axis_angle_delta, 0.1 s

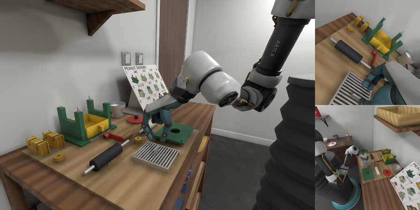R 290 -369 86, 0 0 -100, 50 -86 0, 22, tips 15 29 125, 23 66 125, 7 66 125, -10 40 66, -22 39 60. Base. Camera 507 -39 303, -53 -80 -29, -84 54 2

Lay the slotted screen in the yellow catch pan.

position: 0.0 0.0 -2.5; rotation: 0.62 -0.78 0.05 0.6; thumb: 0.0 0.1 -0.1; index: 0.0 0.0 0.0; middle: 0.0 0.0 0.0; ring: -0.1 0.0 0.0; little: 0.1 0.0 -0.1
base: 0.0 0.0 0.0
